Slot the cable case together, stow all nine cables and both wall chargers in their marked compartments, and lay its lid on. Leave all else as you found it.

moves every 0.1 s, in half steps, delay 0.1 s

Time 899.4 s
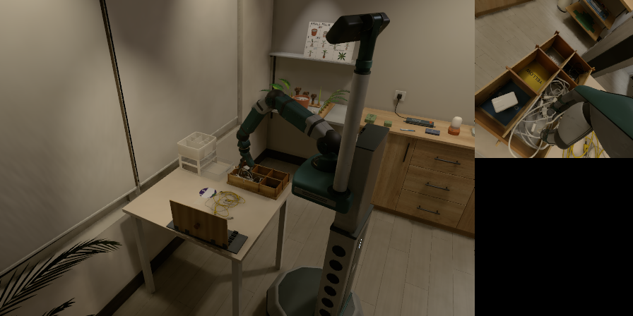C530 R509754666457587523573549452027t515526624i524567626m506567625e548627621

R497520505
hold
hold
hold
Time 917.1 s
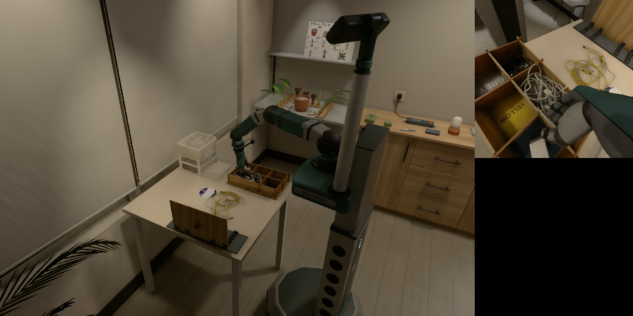C530 R516760675537584540477550416021t515529624i524565625m506565625e546649626

hold
hold
hold
hold
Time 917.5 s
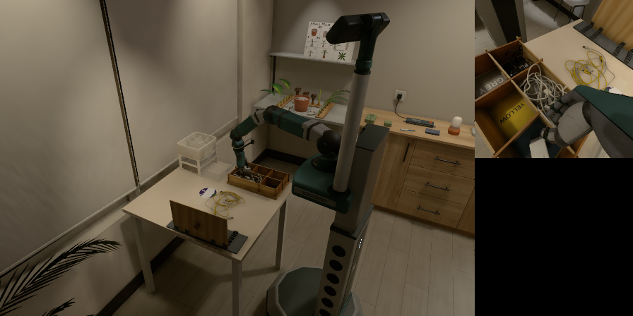C530 R516760675537584540477550416021t515529624i524565625m506565625e546649626

hold
R499500497t500506500i500496500m500496500
R497500494500498500500
R495500493t500505500i500495500m500496500
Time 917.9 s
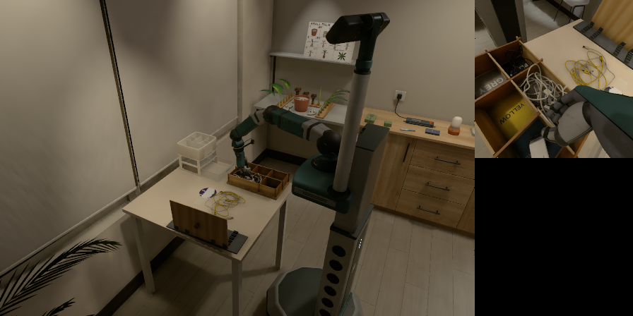C530 R515760675537584540477550416016t515532624i524563625m506563625e546649626

R495500493500498500500t500505500i500495500m500496500
R495500493t500504500i500495500m500496500
R497500494500498500500t500505500i500495500m500496500
R498498496t500505500i500495500m500496500
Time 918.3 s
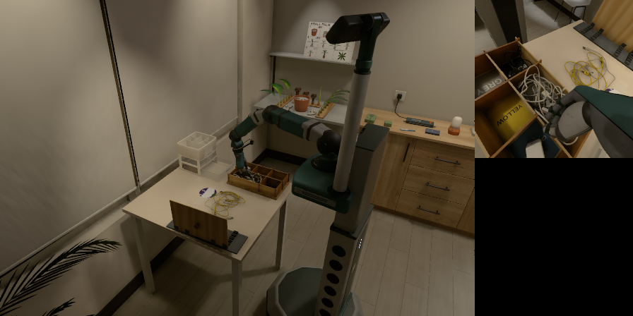C530 R514760674536584540479550416005t516537625i524557625m506558625e545649625

Rt500505500i500495500m500496500
R500496500t500506500i500494500m500495501
R500496500t499507500i500493499m500495500
R500496500t499506499m500494499
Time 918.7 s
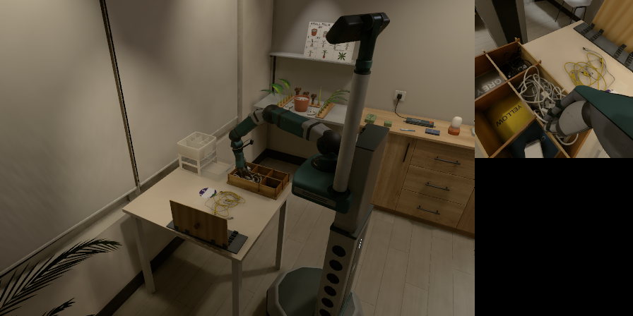C530 R514759673536584541479550416000t516539626i525552626m507554627e545648625

Rt500507498i498496499m500496498
Rt500517495i497492497m499490496
Rt501524492i496489496m498488494
Rt502526491i496488495m498487494
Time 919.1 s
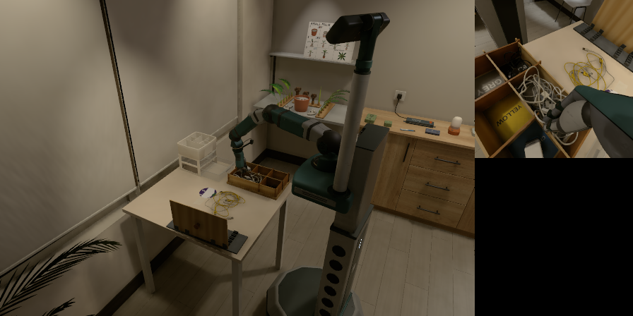C530 R514759673536584541479550416000t516540626i525550626m507552627e545647625

Rt502526490
R501500498m499488494
hold
hold
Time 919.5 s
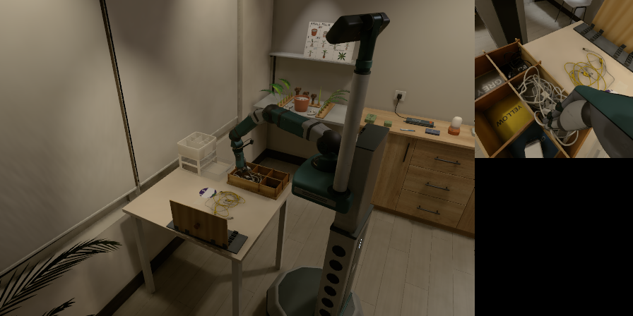C530 R514759673536584541479550416000t515543625i524546624m505548626e545647625

hold
hold
hold
hold
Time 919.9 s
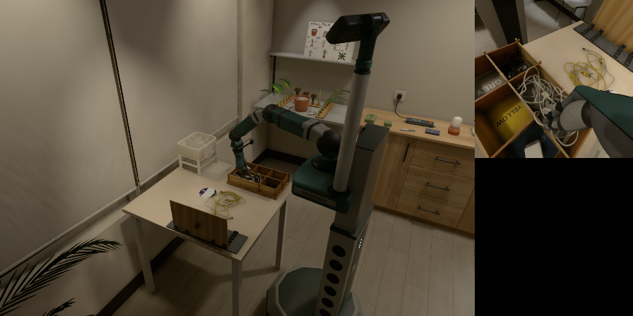C530 R514759673536584541479550416000t514543625i524546624m505548626e545647625

hold
hold
hold
hold
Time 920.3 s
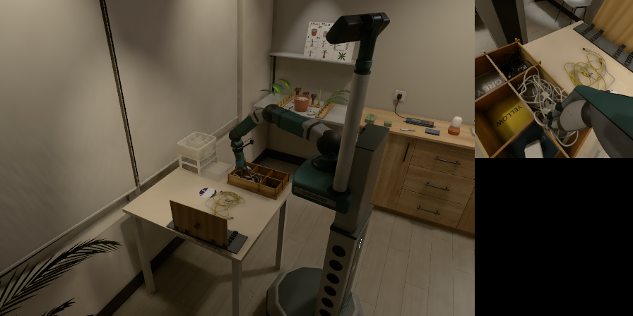C530 R514759673536584541479550416000t514543625i524546624m505548626e545647625

hold
R483494490507522500500
R466488483516542500500
R456484477519552499500
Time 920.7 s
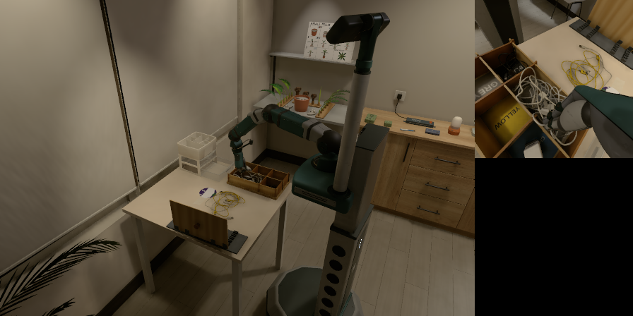C530 R512758672540582540471553420000t514543625i524546624m505548626e544647625

R458484478518556501500
R461486480517560503500
R468490484518564506500
R491504492515564506500
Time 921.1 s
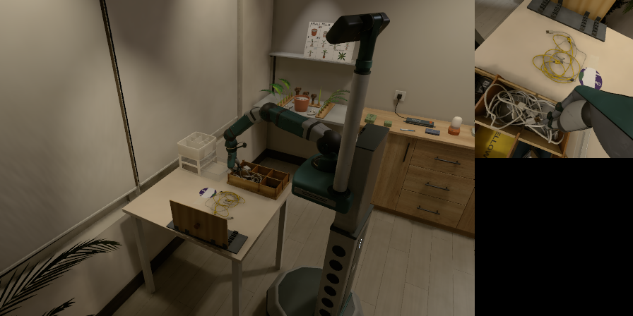C530 R504755667554578530443561445000t514543625i524546624m505548626e541644621

R518520501511558504500
R535532507509552505500
R537532508507546504500
R536530509507544504500
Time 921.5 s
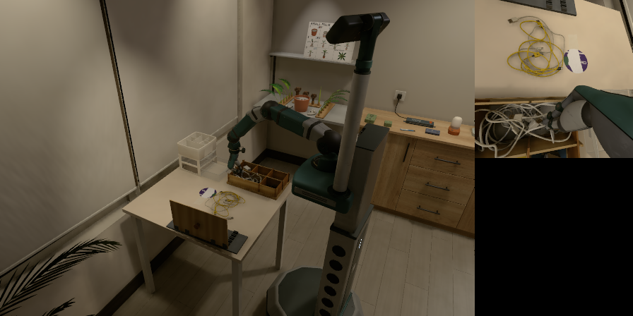C530 R508760666560579513425562478000t514543625i524546624m505548626e542642622

R534528508507540504500
R524518507505526503500
R511506502502510501500
hold
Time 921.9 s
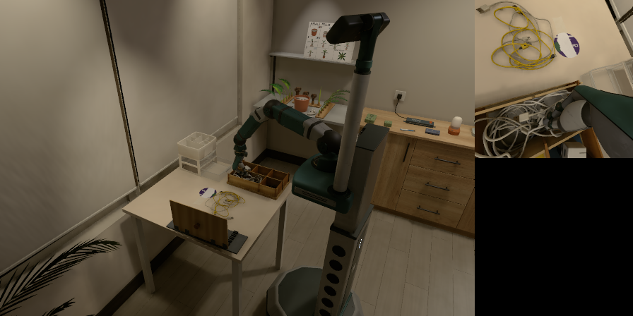C530 R514764667560580501420560498000t514544625i524546624m505548626e546641625

R498500499
hold
R500500500
hold
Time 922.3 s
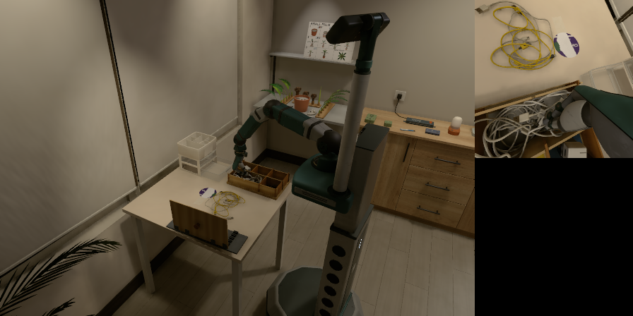C530 R513764667560580501420560498000t514544625i524546624m505548626e546641625

hold
hold
hold
hold
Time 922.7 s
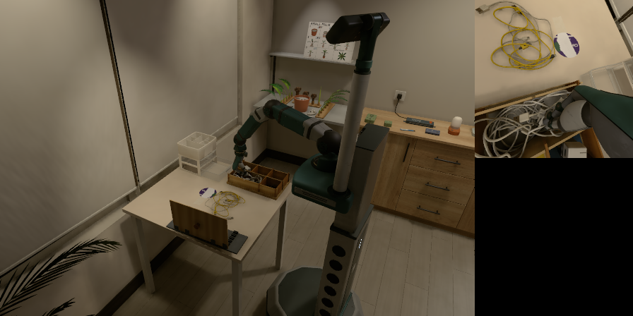C530 R514764667560580501420560498000t514544625i524546624m505548626e546641625

hold
R502496501t503522492
R506494501t502513495i500502501m500497497
R507492500t501495499i500510501m501511501
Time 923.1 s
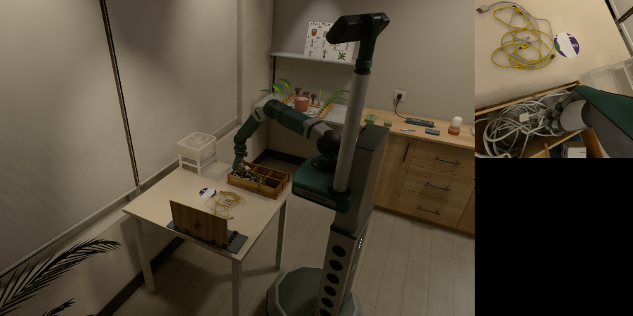C530 R514764667560580502420560498000t514544625i524546624m505548626e546641625

R505492499500502500500t501485499i501518501m501516500
R504492500t502486500i501517501
R506492501t500483500i500515500m501512500
R508488502t500492500i499506500m500505500
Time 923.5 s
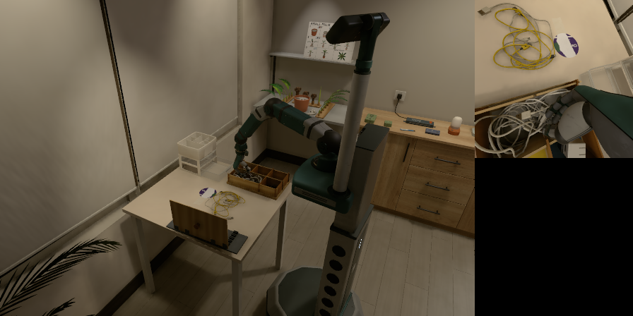C530 R515762667560580501420560499020t516530624i525565626m506565626e547639625

R506484501500502500500
R504480500
R505474499
R507468500t500501500
